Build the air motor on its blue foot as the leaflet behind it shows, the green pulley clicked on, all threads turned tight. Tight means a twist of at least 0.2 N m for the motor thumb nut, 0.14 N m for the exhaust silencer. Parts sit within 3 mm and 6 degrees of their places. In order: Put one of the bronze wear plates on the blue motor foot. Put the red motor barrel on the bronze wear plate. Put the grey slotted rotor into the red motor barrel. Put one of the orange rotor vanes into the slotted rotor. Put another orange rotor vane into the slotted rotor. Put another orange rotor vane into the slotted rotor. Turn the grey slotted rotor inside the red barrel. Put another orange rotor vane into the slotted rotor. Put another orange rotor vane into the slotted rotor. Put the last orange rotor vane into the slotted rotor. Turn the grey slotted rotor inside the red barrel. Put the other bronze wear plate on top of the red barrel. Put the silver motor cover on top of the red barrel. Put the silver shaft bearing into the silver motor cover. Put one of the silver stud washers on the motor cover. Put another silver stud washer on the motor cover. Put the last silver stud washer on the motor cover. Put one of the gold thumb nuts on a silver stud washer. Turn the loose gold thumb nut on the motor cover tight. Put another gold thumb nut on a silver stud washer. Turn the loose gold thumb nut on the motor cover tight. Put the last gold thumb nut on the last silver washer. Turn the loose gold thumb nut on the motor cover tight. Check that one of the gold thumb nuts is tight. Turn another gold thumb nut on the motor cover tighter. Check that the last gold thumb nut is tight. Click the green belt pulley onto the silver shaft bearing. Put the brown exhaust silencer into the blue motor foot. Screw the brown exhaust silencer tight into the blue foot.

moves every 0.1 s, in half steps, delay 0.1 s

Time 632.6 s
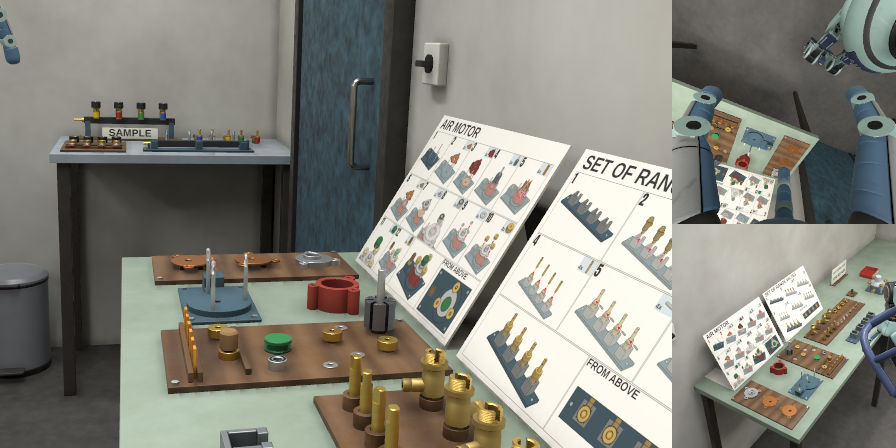C513 R380509500500600500484500599142t500418647i571541647m429541647e312434553

hold
B501499500
B503496501
B506491502
B510487503
B513483503
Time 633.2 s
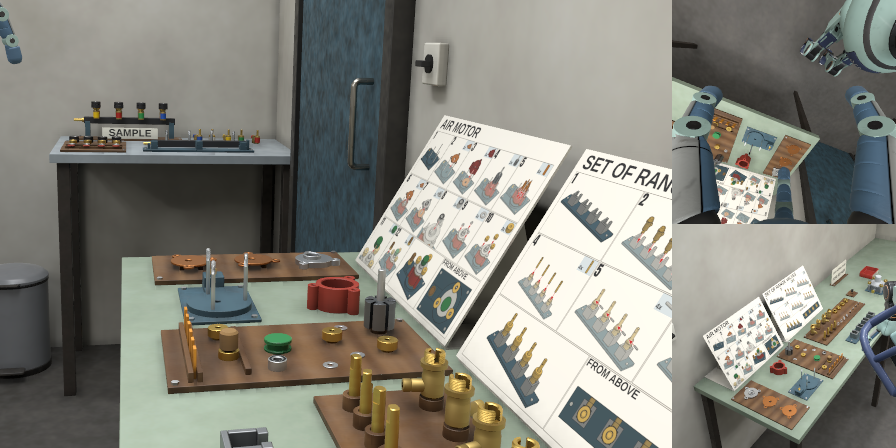C513 R381508499500600500484500599142t500418647i571541647m429541647e314434551

B516479504
B518476504
B521473505
B522470506
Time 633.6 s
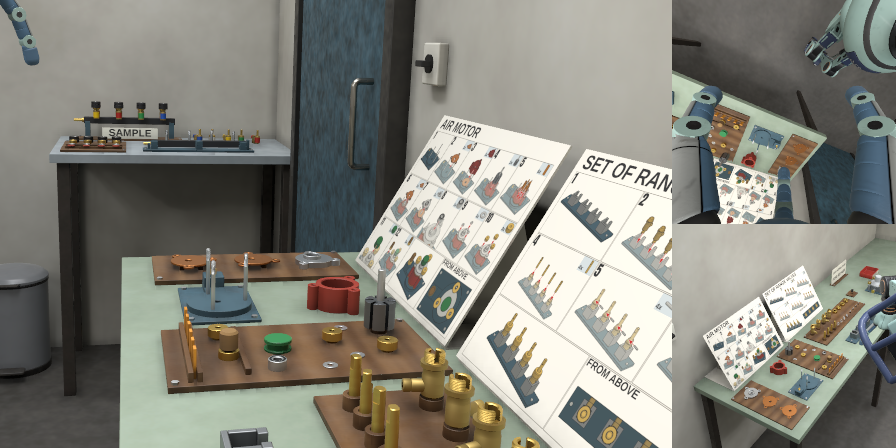C513 R390508492500600500482500598142t500418647i571541647m429541647e322434544

B524468507
B526466507
B527464507
B528463507
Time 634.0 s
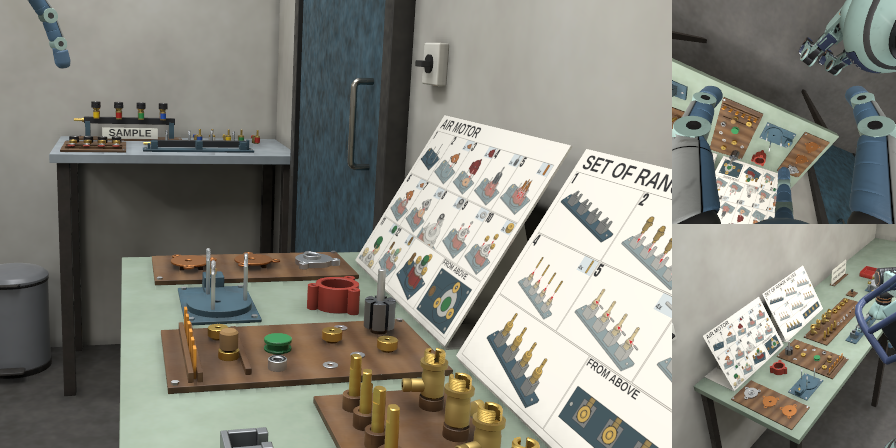C513 R404508482500600500481500598142t500418647i571541647m429541647e334434532

B529462507
B528462507
B528463507
B527465507
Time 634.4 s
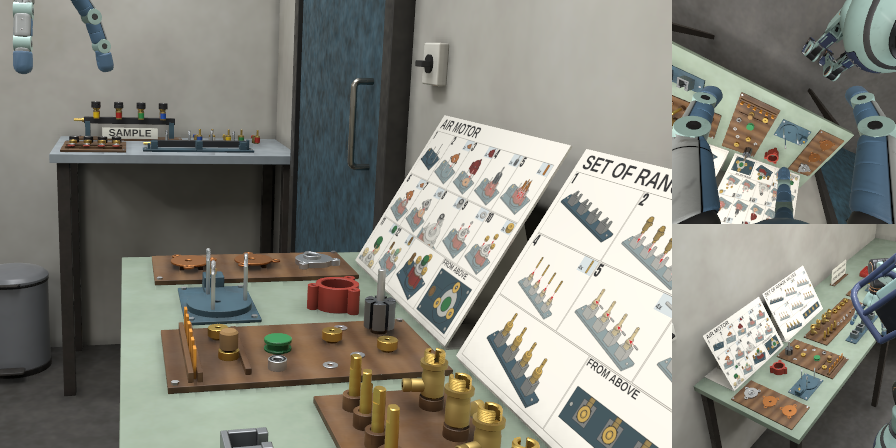C513 R421509470500600500478500598142t500418647i571541647m429541647e350434518

B527465507
B525467507
B523469506
B521472505
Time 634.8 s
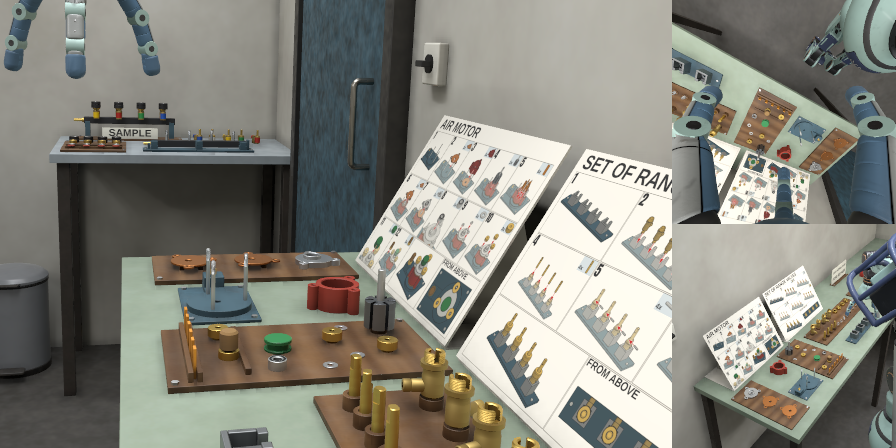C513 R436509459500600500476500597142t500418647i571541647m429541647e365434506

B519475505
B517478504
B514482504
B511486503
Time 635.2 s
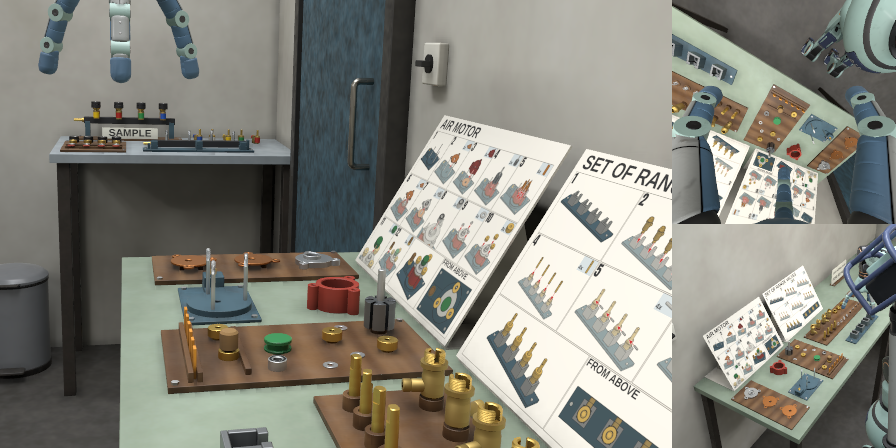C513 R448509451500600500475500597142t500418647i571541647m429541647e376434497

B507490502
B504494501
hold
hold
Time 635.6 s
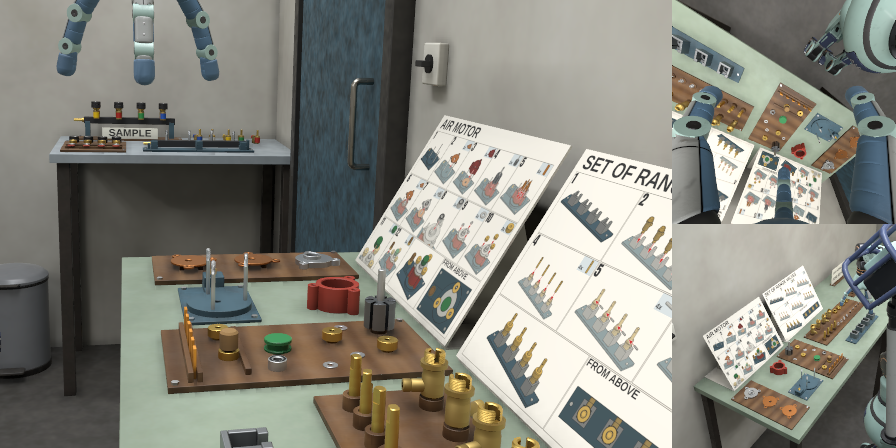C513 R453509448500600500474500597142t500418647i571541647m429541647e380434493

R496510521t500502500i498499500m502499500
R497520542500502500500t500512500i490494500m510494500
R496532566500506500500i490494500m510494500
R494544586500512500500t500510499i491495499m509495499
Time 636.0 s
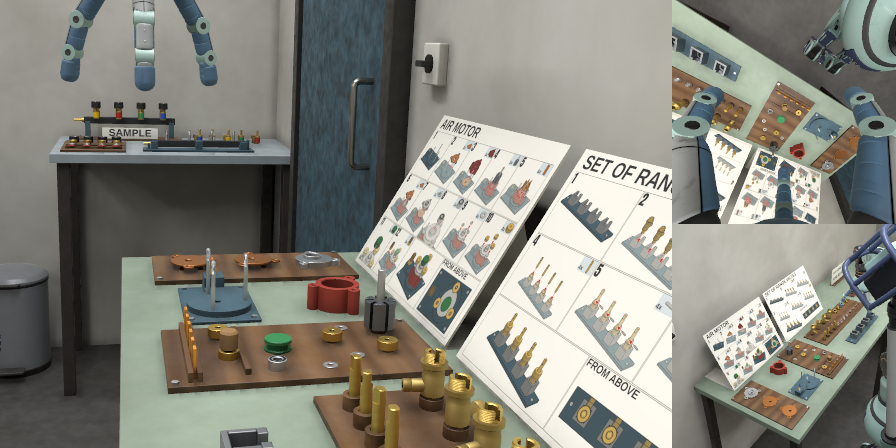C513 R452511452500600500475500597139t500422647i567539647m433539647e378434494

R493548596500518500500t500507499i491495499m509495499
R492550599502522499500t500506500i490495500m510495500
R492550599502528499500t500505500i489494500m511494500
R492550599503532501500t500506500i489494500m511494500
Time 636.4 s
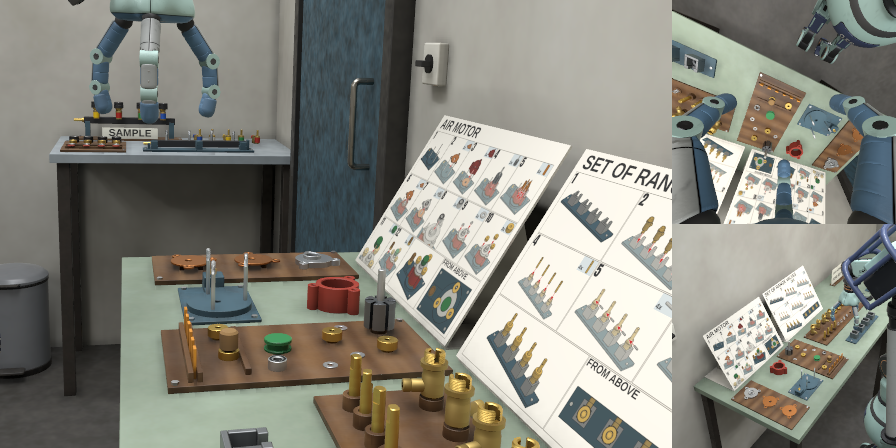C513 R451521472500600499487501599111t500435646i554531646m446531646e371433494

R493552600503538501500t500507500i491494500m509494500
R495550599502540499500t500508500i496497500m504497500
R493550600502542499500t500509500i497498500m503498500
R492552601502546499500t500509500
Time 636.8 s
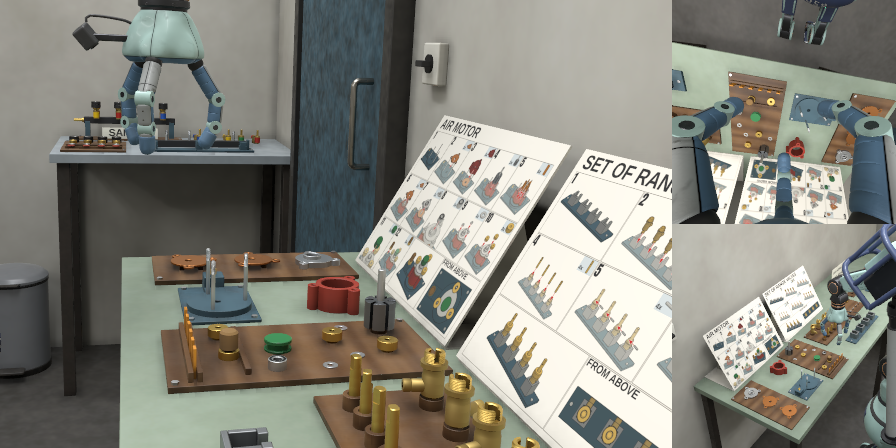C513 R449532494500600499514501599089t500443646i543525647m457525647e371433490

R493552603503546501500i487492498m513492498
R493552603503546501500i499500500m501500500
R493552600502546499500
R493554600502546499500
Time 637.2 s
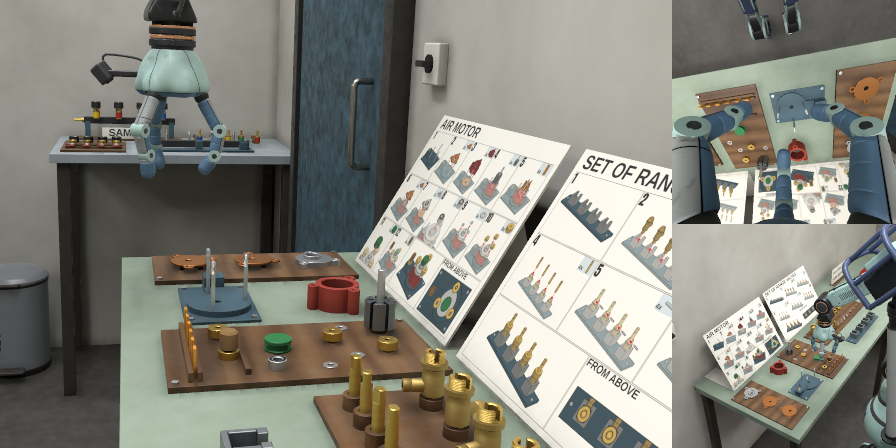C513 R448543516500600499547501589072t500452646i536521646m464521646e380434490

R494556602503544501500
R495554599503542501500
R493558600503540501500
R492560599502534499500
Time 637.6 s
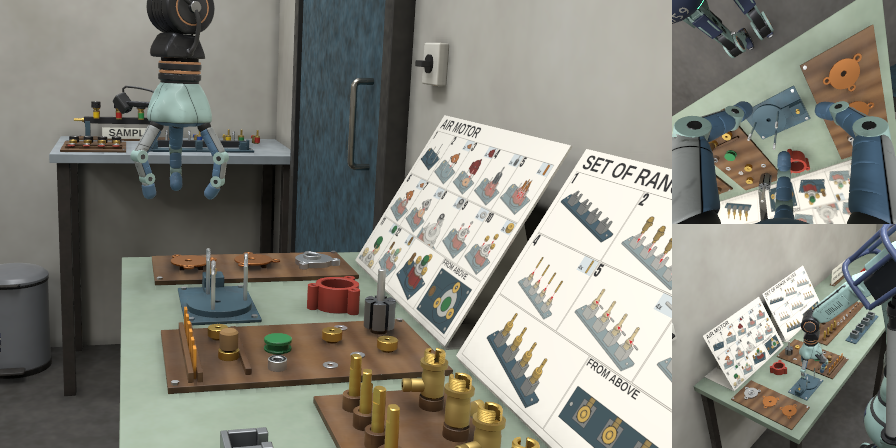C513 R446555537500600498573501569080t500452646i541524647m459524647e394436498

R494564593502528499500
R494568590503526501500
R497572579503520501500
R497574568502514499500
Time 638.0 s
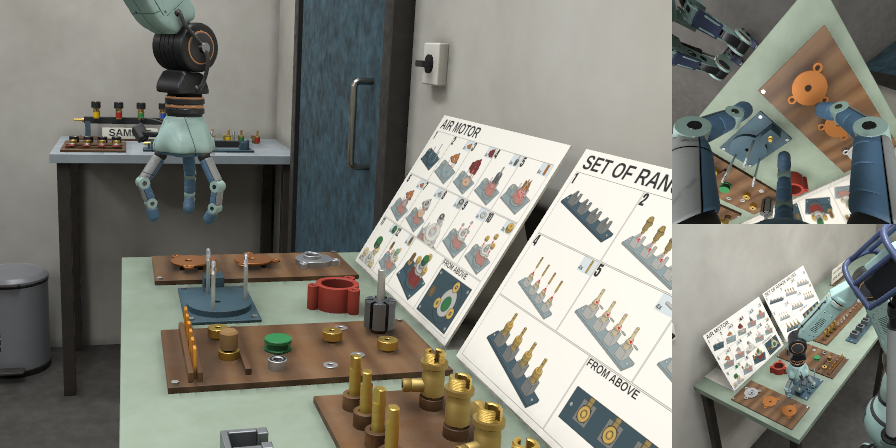C513 R444569557500600499586501550080t500452646i541524647m459524647e405443514

R498564543
R500546519502502499500
R501524506
hold
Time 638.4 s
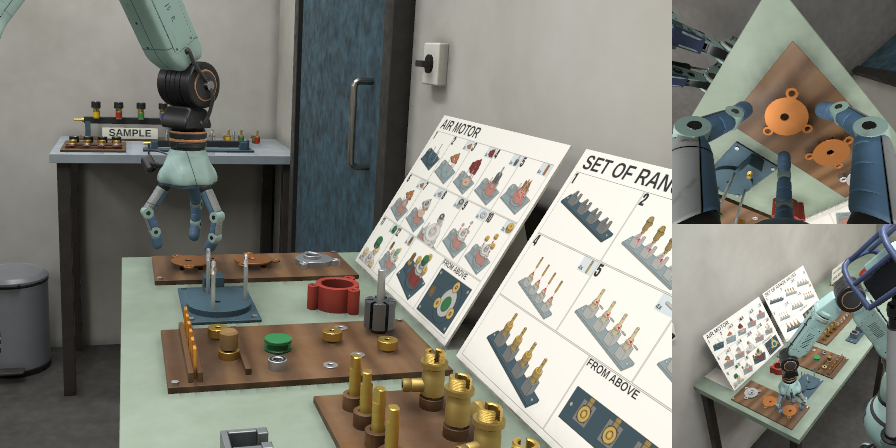C513 R444582568500600499589501545080t500452646i541524647m459524647e412451525

R500500500
hold
R500502500
R504514500501502502500
R508528498
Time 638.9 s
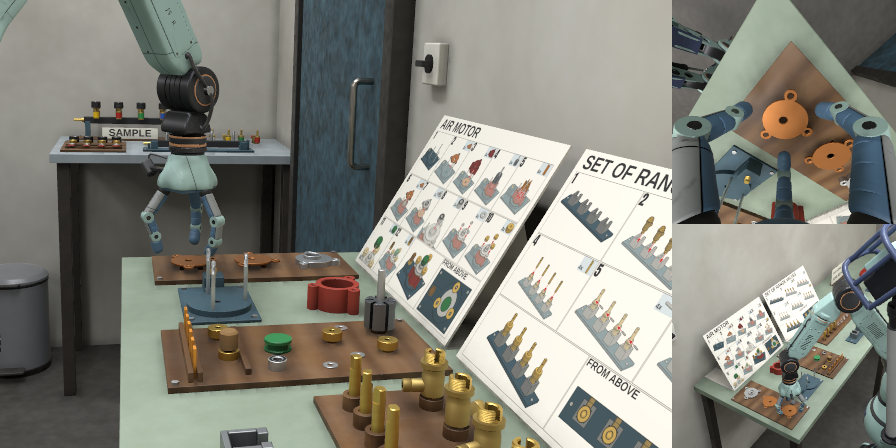C513 R444583568500600499589500545080t500452646i541524647m459524647e413452526

R508530498
R503526498
R500514500
R500504500
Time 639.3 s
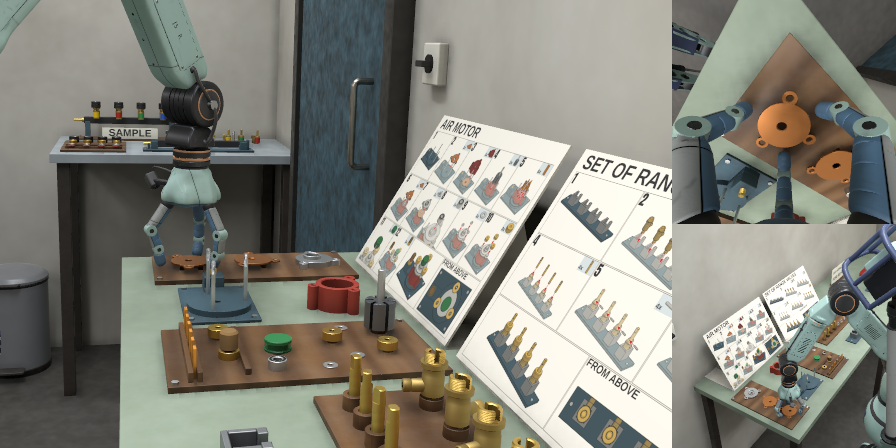C513 R445589567499600500590501544080t500452646i541524647m459524647e416455529

hold
hold
Rt500512500i490494500m510494500
hold
Rt500512500i490494500m510494500
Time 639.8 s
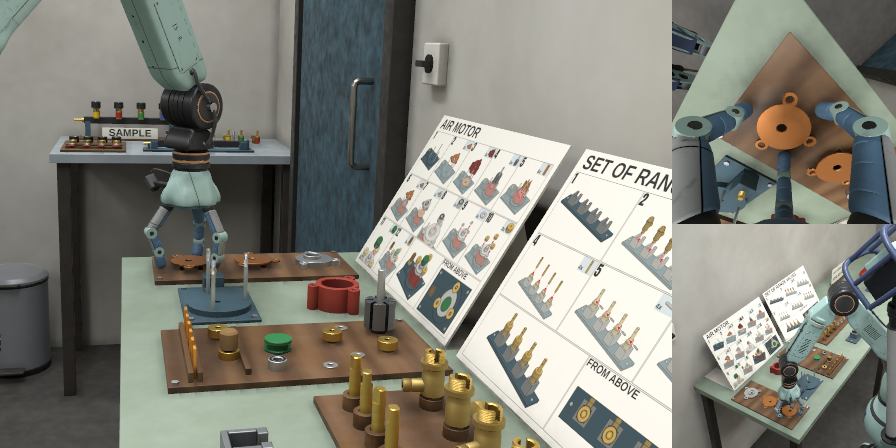C513 R445589568500600500590500544077t500454647i540523647m460523646e416455529

Rt500502500i497498500m503498500
Rt500504498i493496498m507496498
Rt500509497i487492496m513492496
Rt500512496i484491495m516491495
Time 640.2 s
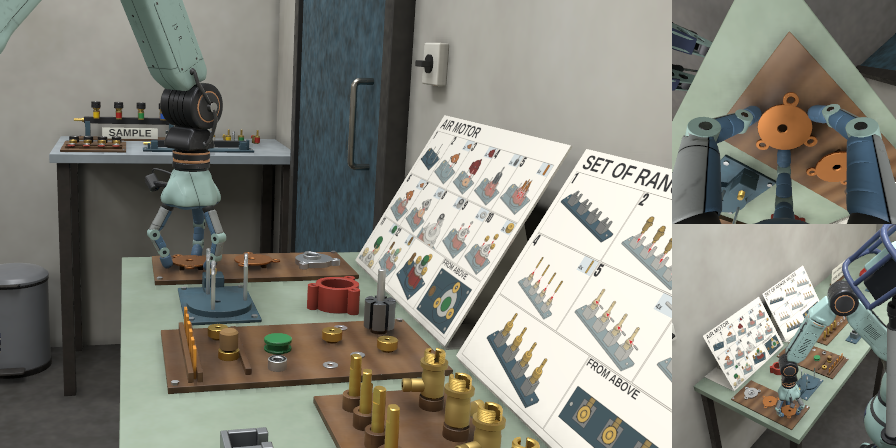C513 R445589568500600500590500544061t500463647i534520647m466520646e416455529

Rt500511497
hold
hold
R500486500
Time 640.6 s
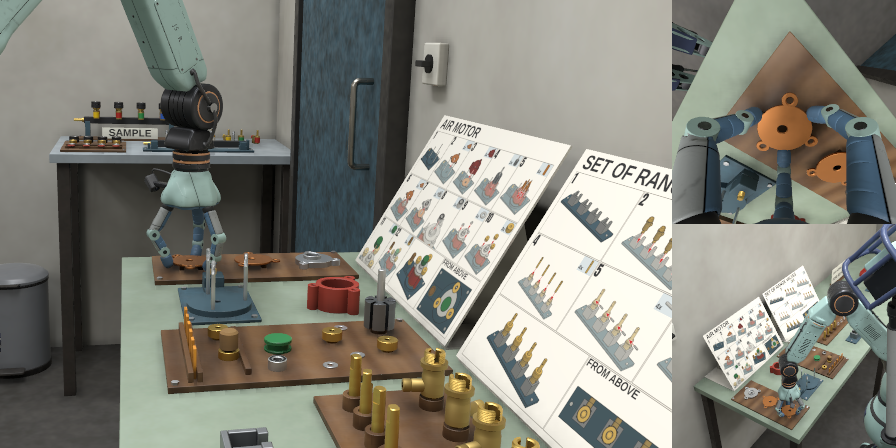C513 R445589567500600500590501544059t500464646i533519646m467519646e416455529

R501468497
R504442488502502499500
R509426473500506500500
R518428449500510500500
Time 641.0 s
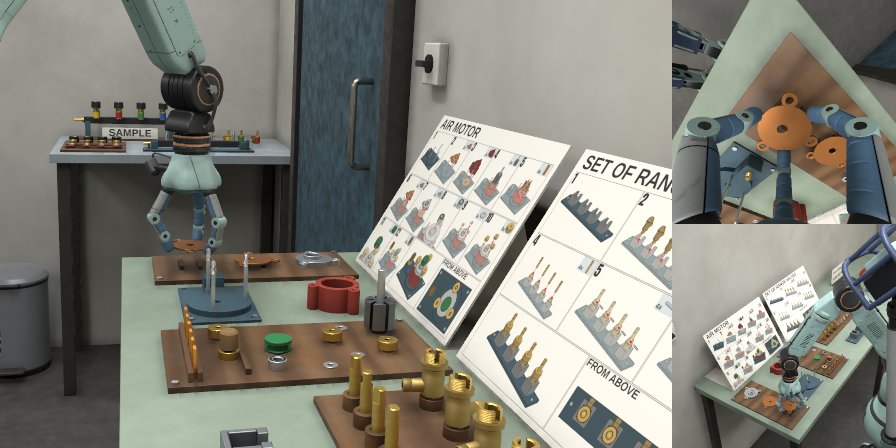C513 R446580566500600500590500543059t500464646i533518646m467519646e413451525

R528438427501514502500
R533458409501516502500
R536478403498516501500
R537492400498516501500
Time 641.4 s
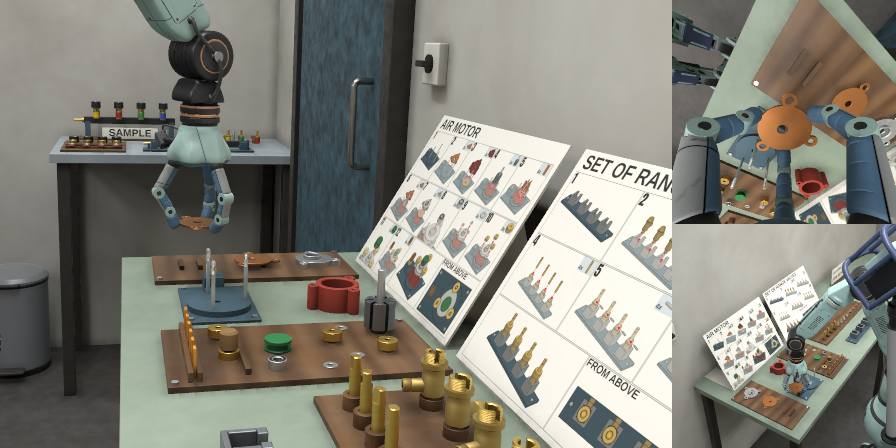C513 R452569549499600501594500533058t500464646i533518646m467519646e408444511

R537500400498516501500
R536502403500514500500
R533504412500510500500
R525508433
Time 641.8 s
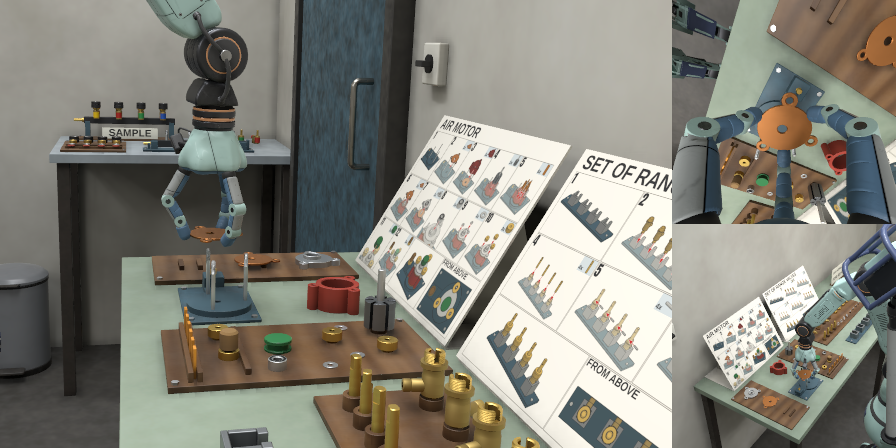C513 R459569528498600502597501523058t500464646i533518646m467519646e408442503

R516510457497502499500
R506508480i484493496
hold
R500500500
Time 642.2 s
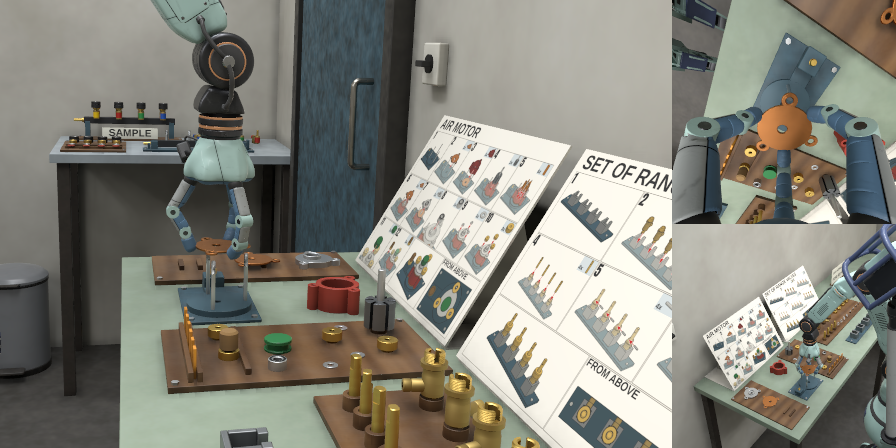C513 R462570520498600501598501521058t500464646i532519646m467519646e410442500

hold
hold
R503506498499500498500
R506512499498500497500
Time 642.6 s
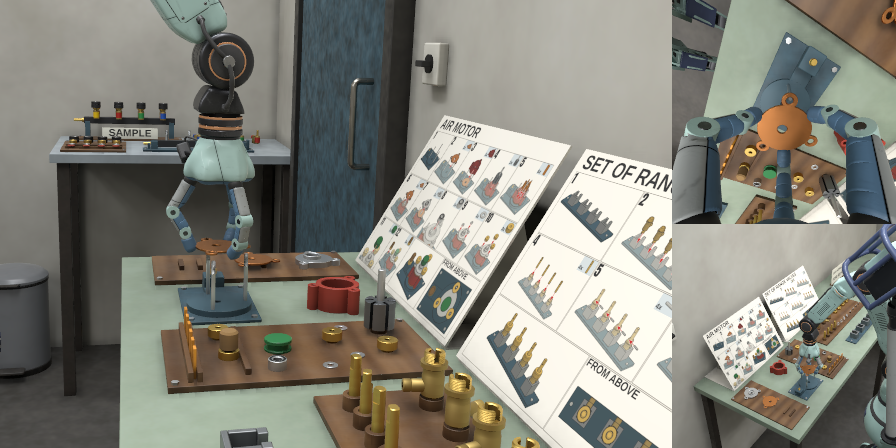C513 R462570520499600501598501521058t500464646i532519646m467519646e410442500

R504512500
R500510500
R500510500
R500514500
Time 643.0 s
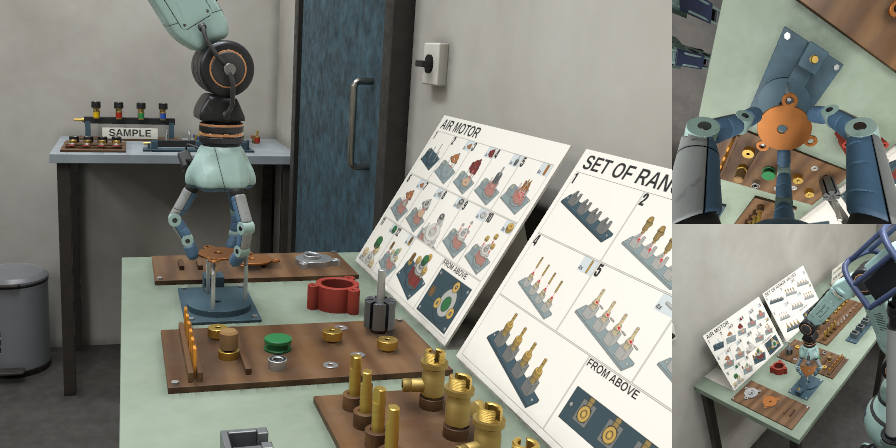C513 R463573519500600500598500521058t500464646i532519646m467519646e412443501

R500522500
R500530500
R500538500
R499542498
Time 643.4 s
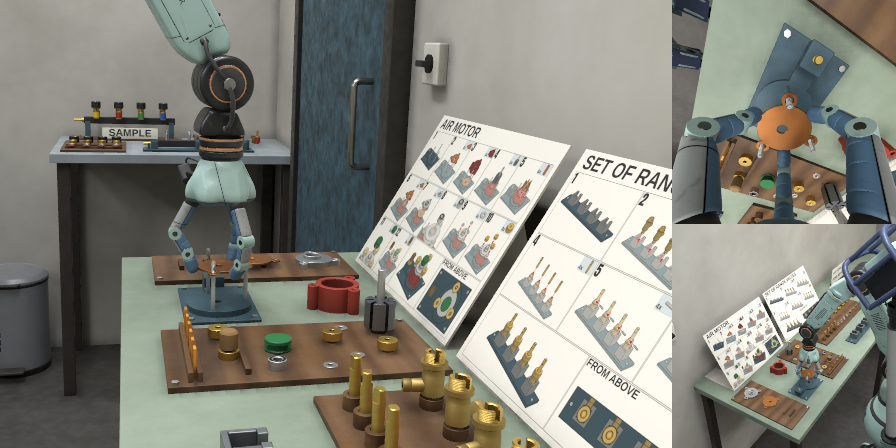C513 R463579519500600500598500521058t500464646i532519646m467519646e415445502

R500538500
R500532500
R500524500
R500516500
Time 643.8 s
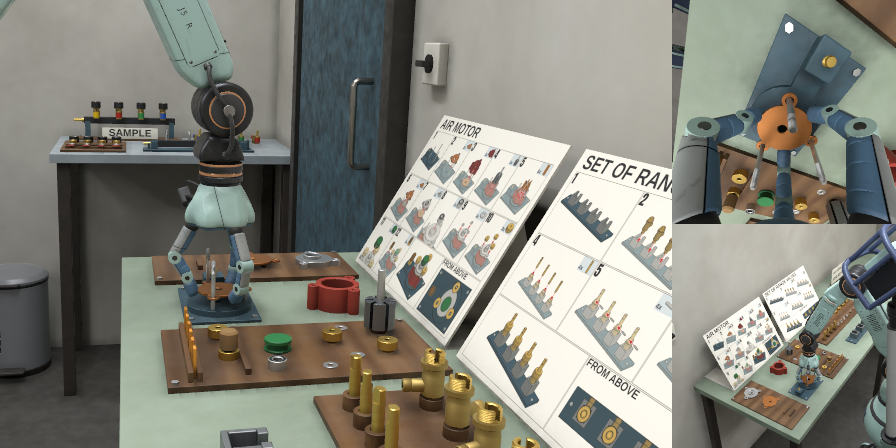C513 R463587519500600500598500521058t500464646i532519646m467519646e421449505

hold
hold
hold
R500502500t500505499i492496498m508496498
Rt500501500i499500500m501500500
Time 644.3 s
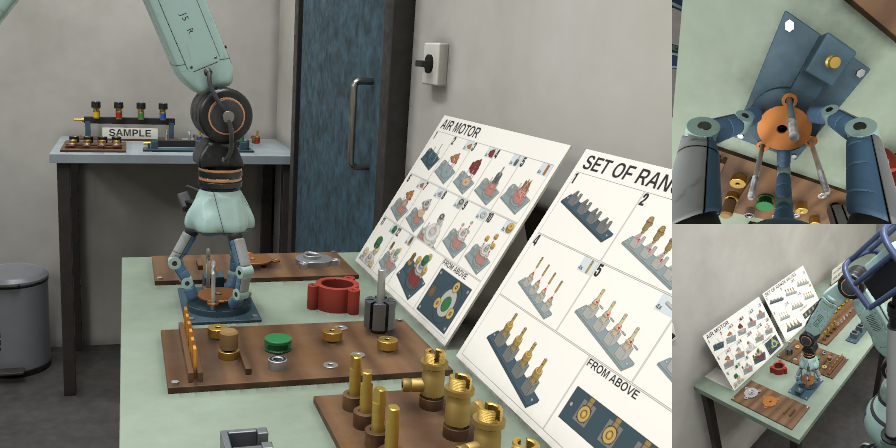C513 R463588519500600500598500521058t500464646i532519646m467519646e423450505

Rt500498500i502501500m498501500
Rt500496500i504502500m496502500
Rt500489500i510505500m491505500
Rt500488500i512507500m488507500
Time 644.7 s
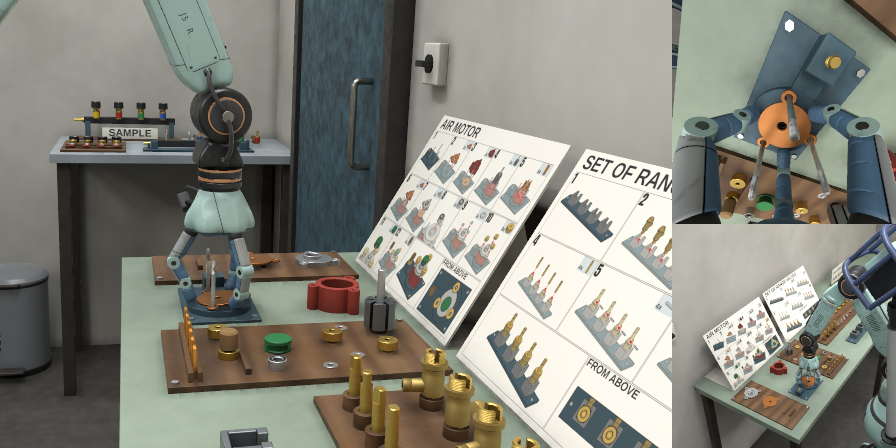C513 R463588519500600500598500521064t500460646i534520646m465520646e423450505

Ri512507500m488507501
Rt500497500m493505501
Ri501500501m500500501
Ri498499500m503499500
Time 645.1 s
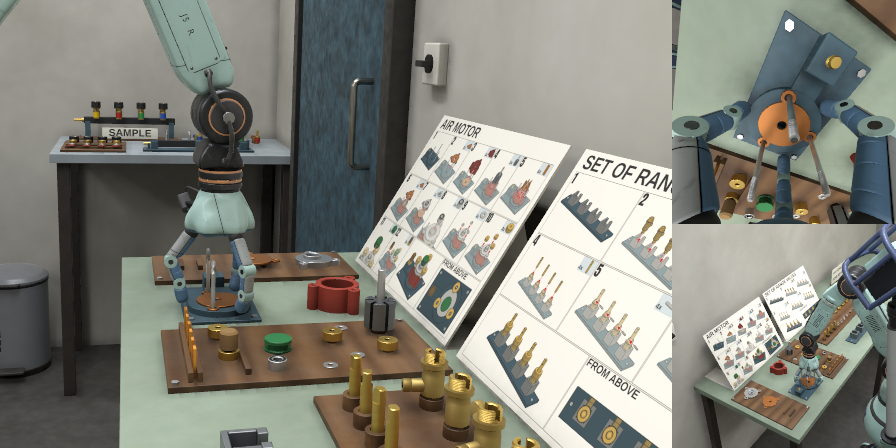C513 R463588519500600500598500521088t500450646i546526646m454526647e423450505

Ri497498500m503498500
Ri498499500m502499500
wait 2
R500480500
R503460501500502500500
R522446505500512500500
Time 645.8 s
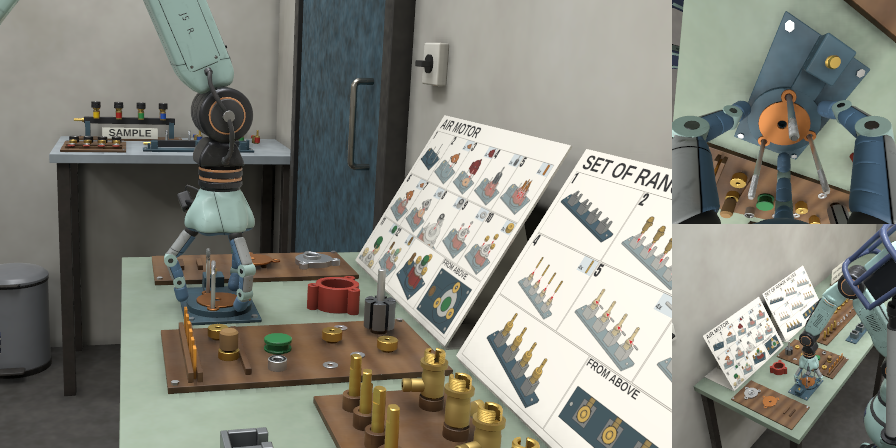C513 R463587519500600500598500521085t500450646i544525646m456525647e422449505

R547446511500530500500
R577460518500556500500
R595478521500578500500
R603492523500592500500
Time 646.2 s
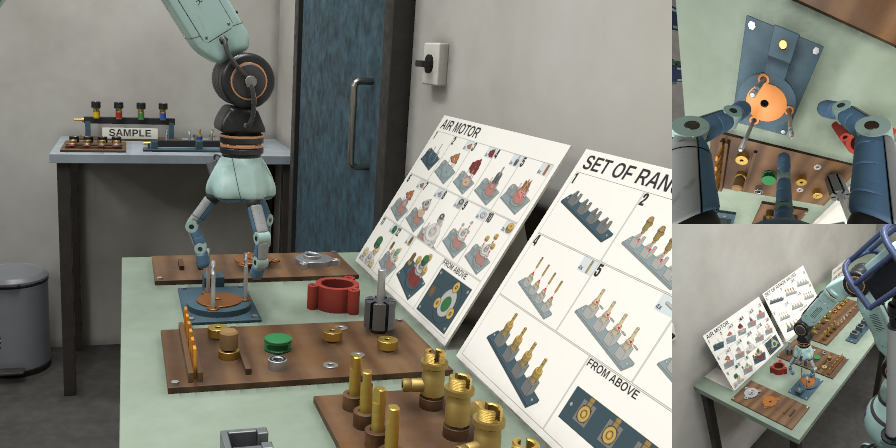C513 R473576522500600500600500498085t500450646i544525646m456525647e419448503

R603500523500594500500
R599508524500582500500
R588512521499562498500
R562518513499536498500
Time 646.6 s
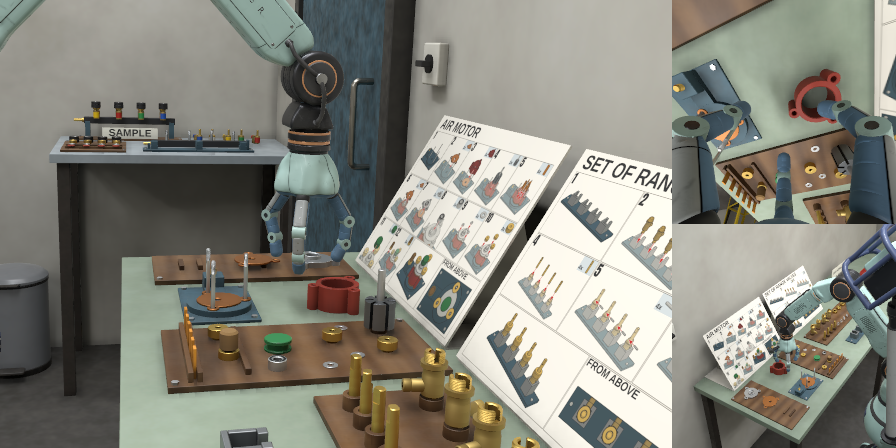C513 R495575527499600500577500436085t500450646i544525646m456525647e432458507

R537522508502516499500
R517514504
hold
R498500501499500498500
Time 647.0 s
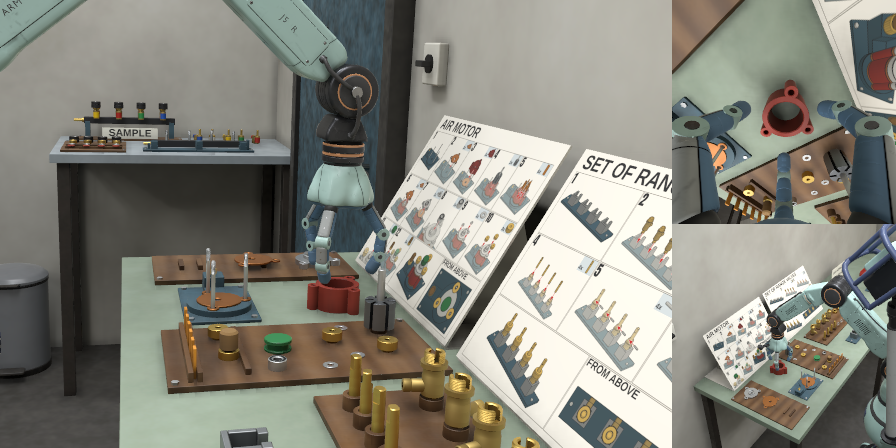C513 R505579529499600500565501424085t500450646i544525646m456525647e439465509

hold
hold
R501520497
R502538496
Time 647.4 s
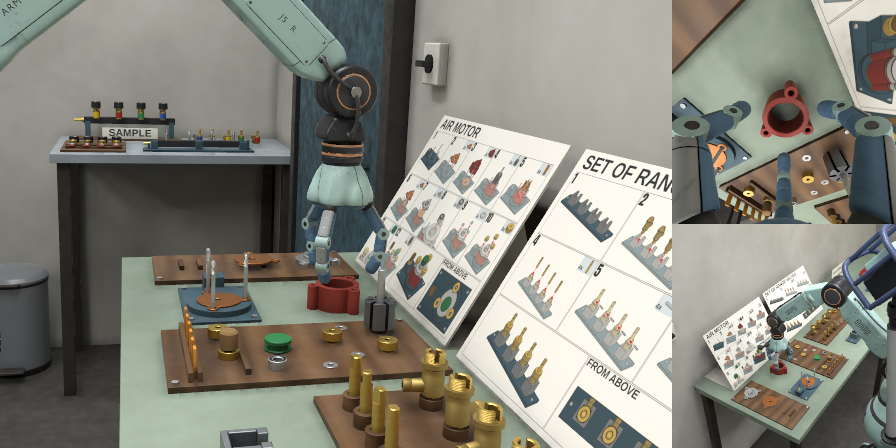C513 R505579529500600500565500424085t500450646i544525646m456525647e438465509

R502542496
R502534499
R498522501
hold
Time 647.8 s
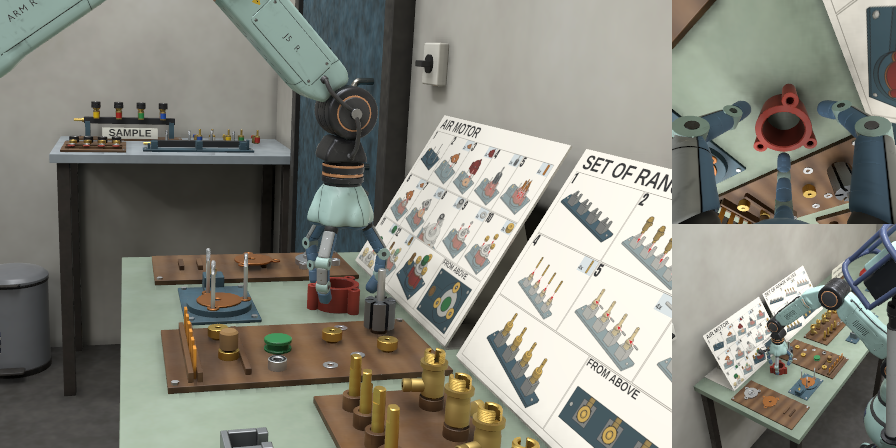C513 R505587529500600500565500424085t500450646i544525646m456525647e442469510

hold
hold
Rt500512500i489494500m510494500
hold
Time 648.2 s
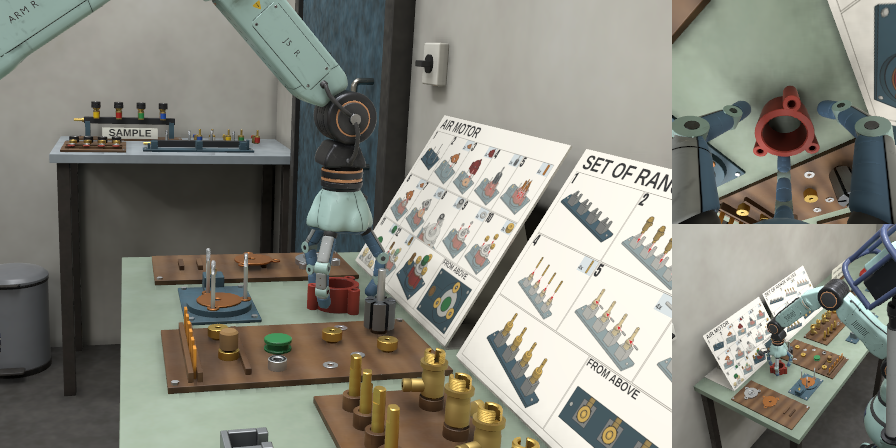C513 R505588529500600500565500424084t500450646i543525646m457525647e442469510

Rt500512500i490494500m510494500
Rt500502500i497498500m503498500
Rt500511498i486492496m514492496
Rt500521493i474485489m526485489
Rt500527490i467481484m533481484
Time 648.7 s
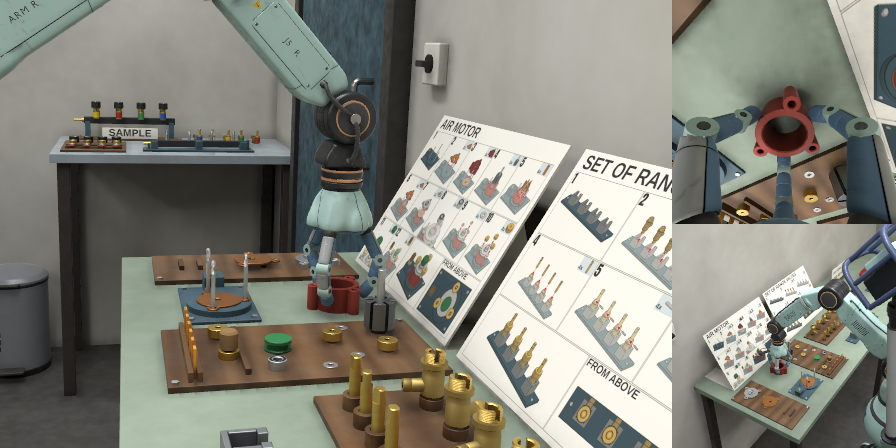C513 R505588529500600500565500424060t500462646i533519646m467519646e442469510

hold
Rm531483485
Ri468480484
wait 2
R500484500
R499466498500498500500
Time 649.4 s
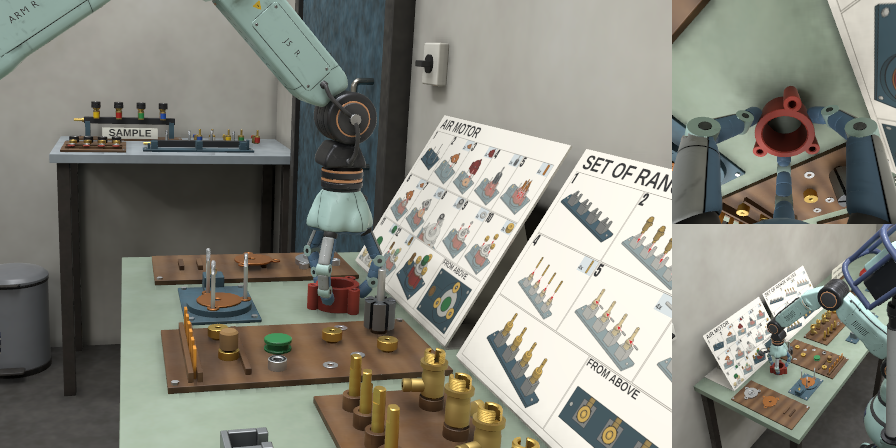C513 R505588529500600500565500424057t500464646i532519646m469518646e442469510

R494446499500488500500
R486430497500476500500
R468418494500456500500
R446420488500438500500
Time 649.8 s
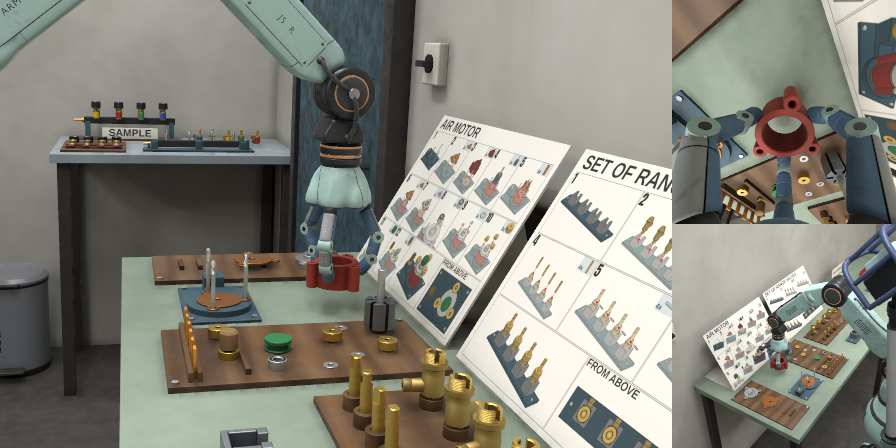C513 R504577528500600500571500430057t500464646i532519646m469518646e437463508

R427440484499426503500
R410460480499418503500
R405482479498418501500
R402494478500424500500
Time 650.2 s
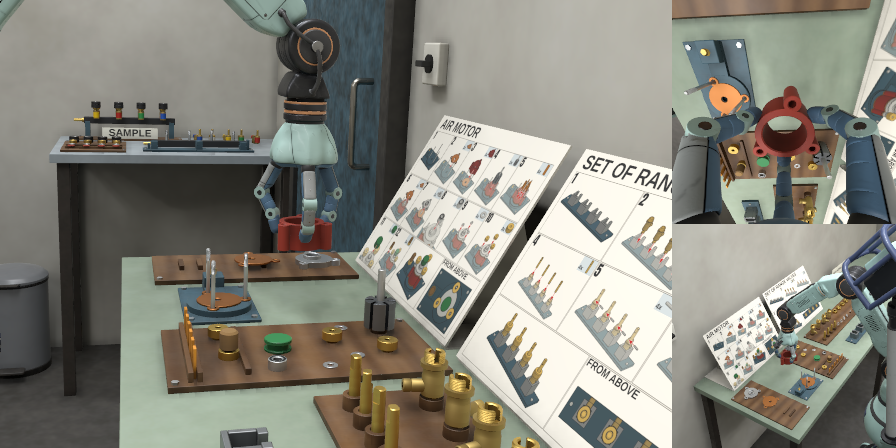C513 R489564525500600500597500477057t500464646i532519646m469518646e422450504

R406500480501440502500
R416504481499458503500
R438508487498476501500i469479484
R461508491498492501500
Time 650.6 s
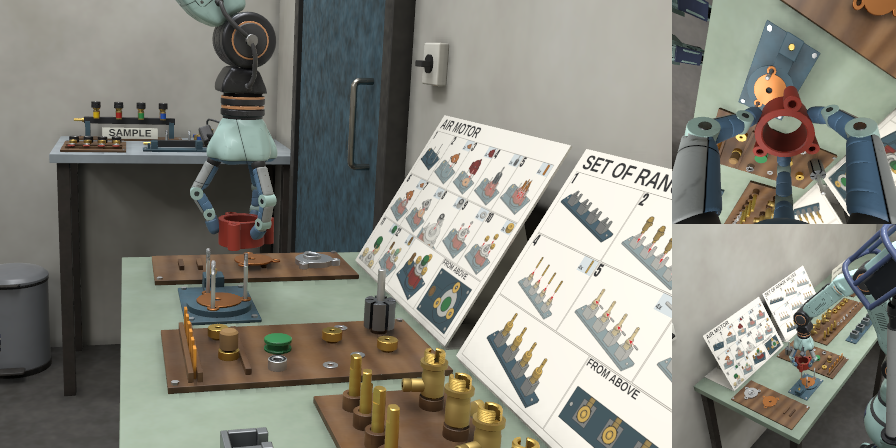C513 R468564520500600500597500523057t500464646i532519646m469518646e409442500

R481506495499498503500
hold
hold
hold
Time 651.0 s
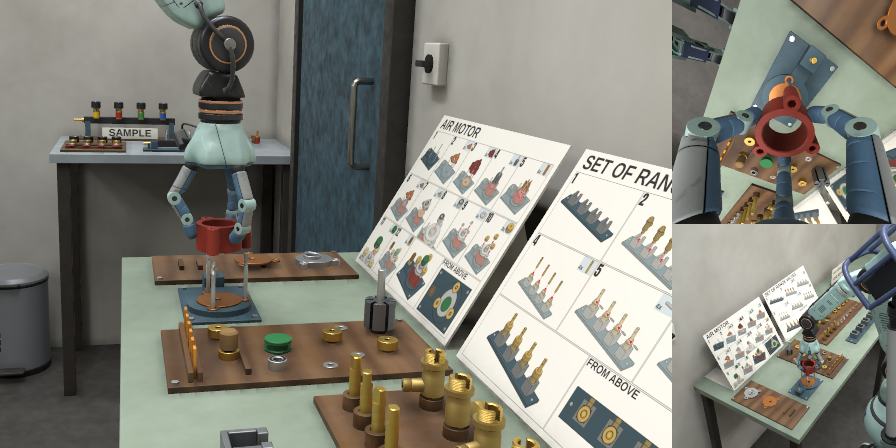C513 R463565519500600499596500527057t500464646i532518646m469518646e406441499

R502504499500502500500
R503510498503504501500
R502512499
R500510500
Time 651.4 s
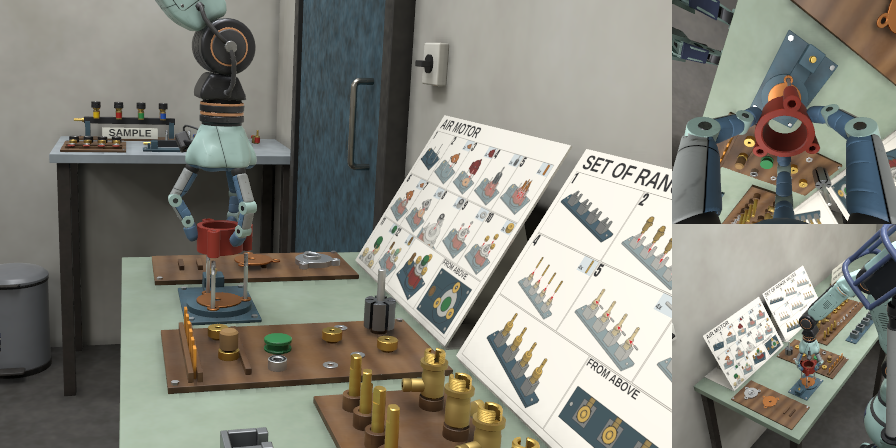C513 R463566519499600500597501526057t500464646i532518646m469518646e407441500

R500510500
R500512500
R500520500
R500530500
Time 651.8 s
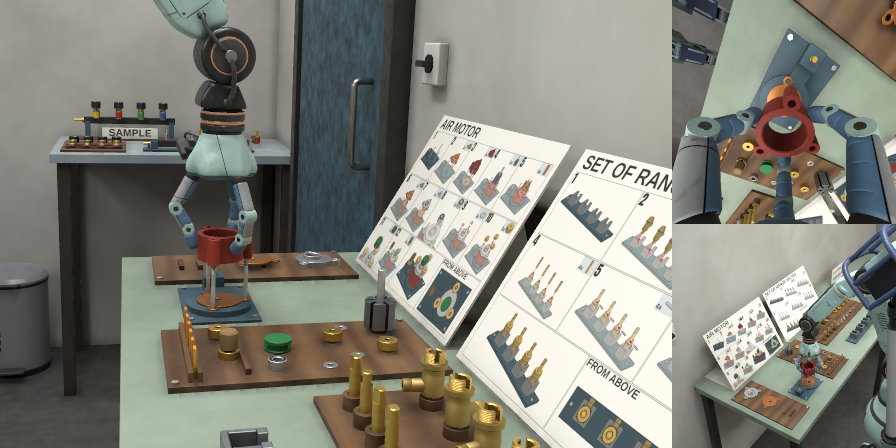C513 R463569519499600500597501525057t500464646i532518646m469518646e409442500

R500538500
R500540500
R500540500
R500536500
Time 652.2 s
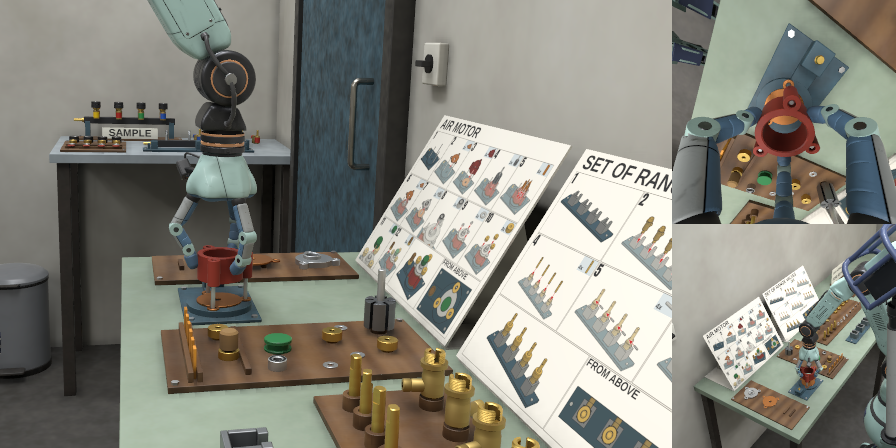C513 R463577519499600500597501525057t500464646i532518646m469518646e415445502

R500524500
R500516500
R500510500
R500506500
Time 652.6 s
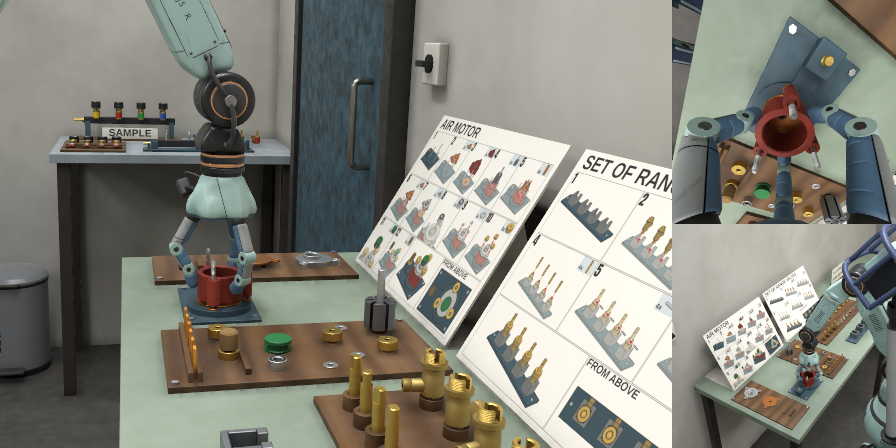C513 R463583519499600500597501525057t500464646i532518646m469518646e419448504

hold
Rt500526490m529482486
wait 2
R499502498t500514496i483489494m516491495
Rt500501500i500500501m501500500
R500502500t500498500i502501500m498501500
Rt500496500i503502500m497502500
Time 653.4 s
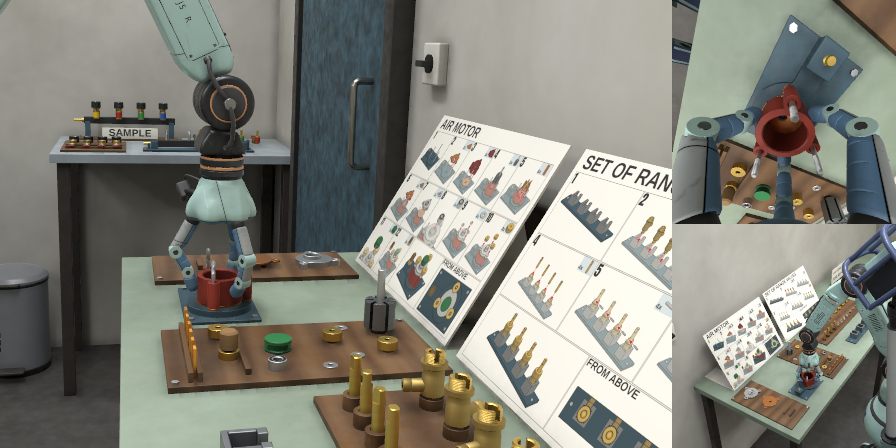C513 R463584519499600500597501525060t500463646i534519646m468519646e420448504

Rt500491500i507504500m492504500
Rt500491500i507504500m492505500
Rt500494500i504503500m494503500
hold
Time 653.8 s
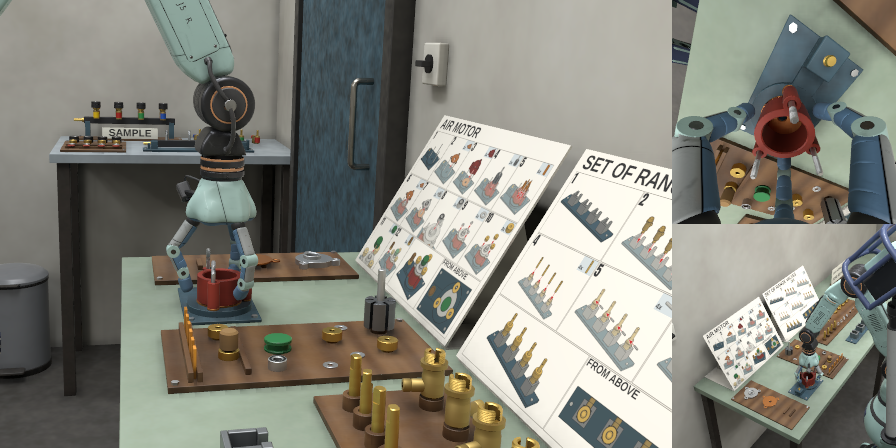C513 R463584519499600500597501525076t500454646i540523646m461523646e420448504

hold
hold
R500480500t500512500i490494500m510494500
R500458500
R506434499t500512500i490494500m510494500
